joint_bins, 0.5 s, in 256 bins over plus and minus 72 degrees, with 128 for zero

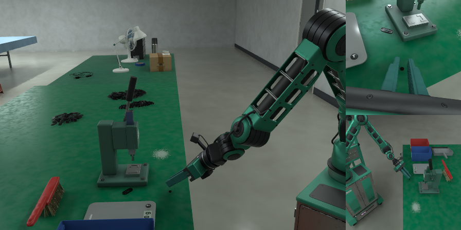R joints -88 40 -31 122 20 -10 -128, 705 415 49, 74 20 -65, 26 -96 0, 19. Camera 23 1094 629, 66 -67 -33, -72 -70 -2

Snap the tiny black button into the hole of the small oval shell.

131 134 129 126 127 124 130 38
